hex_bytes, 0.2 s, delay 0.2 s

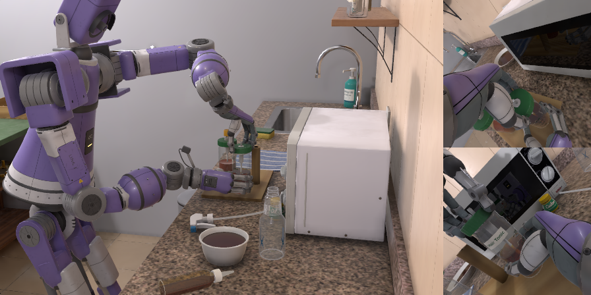R 60 586 1627, 74 21 64, 65 -1 -76, 48, tips 16 12 124, 21 74 125, 3 75 125, -13 77 121. L 56 486 1625, -1 100 0, -80 -1 -60, 56, tips 15 -11 124, 21 -81 125, 4 -81 125, -12 -75 122. Base. Camera 646, 0 29 96, 100 1 0

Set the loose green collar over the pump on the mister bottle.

800800800800800800A938008008008008008008008008008008008008008078008017F2D3293C800800800800800800800800800800800800800800800
